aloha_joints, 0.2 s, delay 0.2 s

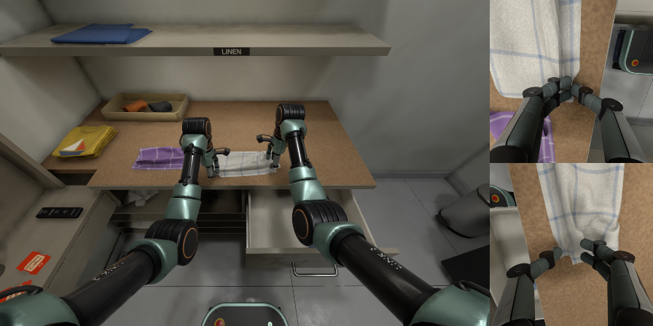R joints 45 -12 66 -2 -106 8, 640 -108 848, 9 13 -99, 100 -1 8, 27, tips 0 -22 145, 12 21 147, -12 22 146. L joints 37 -13 76 -6 -108 5, 604 124 820, 7 -9 -99, -100 -1 -7, 0, tips 0 8 145, 12 -7 148, -12 -6 145. Torso joints 642. Base. Head 0 48. Camera 134 0 1402, 67 0 -74, 0 -100 0
[0.646, -0.220, 1.318, -0.102, -1.889, 0.092, 0.00, 0.000, 0.008, 0.145, 0.012, -0.007, 0.148, -0.012, -0.006, 0.145, 0.791, -0.211, 1.154, -0.038, -1.849, 0.138, 0.21, 0.000, -0.022, 0.145, 0.012, 0.021, 0.147, -0.012, 0.022, 0.146, 0.642, 0.000, 0.000, 0.000, -0.001, 0.836]

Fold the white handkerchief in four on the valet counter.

[0.646, -0.219, 1.317, -0.102, -1.889, 0.092, 0.00, 0.000, -0.018, 0.130, 0.012, 0.016, 0.136, -0.012, 0.011, 0.136, 0.803, -0.218, 1.116, -0.054, -1.835, 0.141, 0.21, 0.000, -0.022, 0.145, 0.012, 0.021, 0.147, -0.012, 0.021, 0.146, 0.642, 0.000, 0.000, 0.000, 0.000, 0.836]
